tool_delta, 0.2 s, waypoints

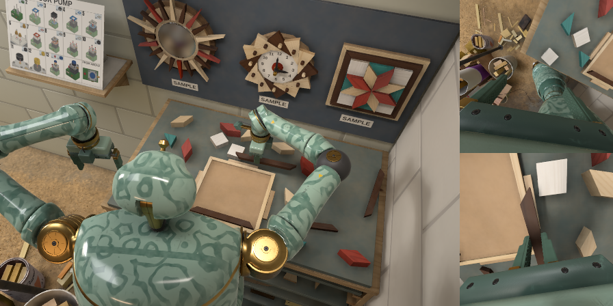R 111 1037 786, 1 100 0, 27 0 96, 20. L -379 859 614, 0 100 0, 100 0 -8, 110. Base. Camera 1136, 1 79 61, 100 -1 0

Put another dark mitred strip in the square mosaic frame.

R549483509500500503480 L500500500500500500500 B500500500
